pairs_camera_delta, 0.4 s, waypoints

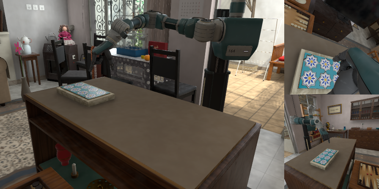R -202 -128 1073, -4 94 33, -90 11 -42, 69, tips 15 -12 123, 15 101 125, 7 44 75, -10 40 66, -21 39 59. Base. Camera 1229, 3 -94 -33

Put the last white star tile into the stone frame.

position x=+100 y=-5 z=+23 rotation rx=+0.0 ry=+0.1 rz=-0.6 grip=+1 thumb thumb_x=+0 thumb_y=+0 thumb_z=+0 index index_x=+0 index_y=+4 index_z=-2 middle middle_x=+0 middle_y=+0 middle_z=+0 ring ring_x=+0 ring_y=+0 ring_z=+0 little little_x=+0 little_y=+1 little_z=-1 | base forward=+0 left=+0 turn_left=+0.0
